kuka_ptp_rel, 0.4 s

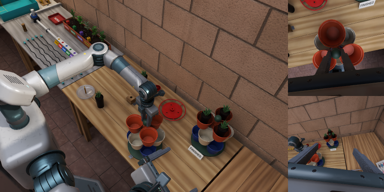R joints 14 86 54 125 104 -96 -133, 408 -472 660, 80 18 -57, 2 -96 -29, 128. L joints 93 9 -94 91 -87 87 86, 582 -53 264, 0 1 -100, 8 -100 -1, 34. Torso joints 769. Base. Camera 151 -647 1340, 37 53 -76, 84 -55 2

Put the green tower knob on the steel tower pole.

R: PTP_REL {A1 0.04, A2 -0.06, A3 0.05, A4 -0.01, A5 0.01, A6 -0.09, A7 -0.03}
L: PTP_REL {A1 -0.60, A2 0.15, A3 0.84, A4 0.38, A5 -0.64, A6 0.52, A7 -46.74}
L: GRIP(24.2)
